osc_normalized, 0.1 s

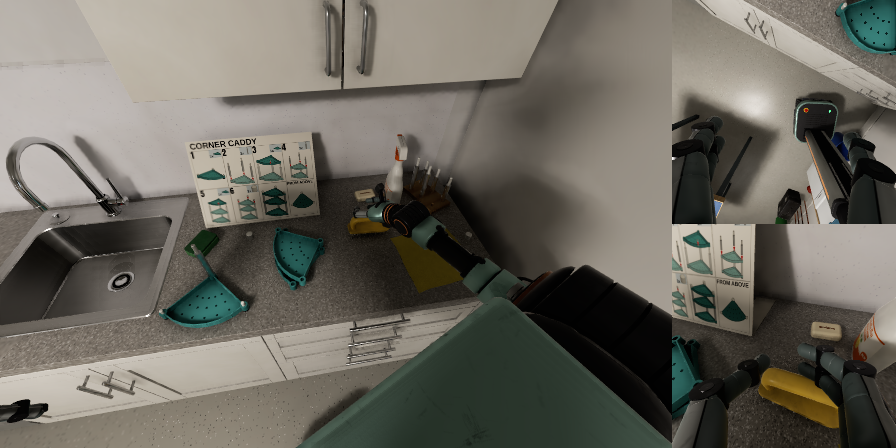R 596 -446 135, 84 -5 -54, -5 -100 1, 29, tips 0 -23 145, 12 23 146, -12 23 147. L 380 351 305, 0 0 -100, 0 -100 0, 126, tips 0 75 145, 12 -74 147, -12 -74 147. Base. Head -32 48. Camera 120 -42 739, 57 -35 -74, -53 -85 0

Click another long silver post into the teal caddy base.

[-0.024, -0.139, 0.003, -0.002, -0.004, -0.092, 0.54, 0.000, 0.000, 0.000, 0.000, 0.000, 0.000, 0.000, 0.000, 0.000, 0.000, 0.000, 0.000, 0.000, 0.000, 0.000, -1.00, 0.000, 0.000, 0.000, 0.000, 0.000, 0.000, 0.000, 0.000, 0.000, 0.000, 0.000, 0.000, 0.000, 0.000]
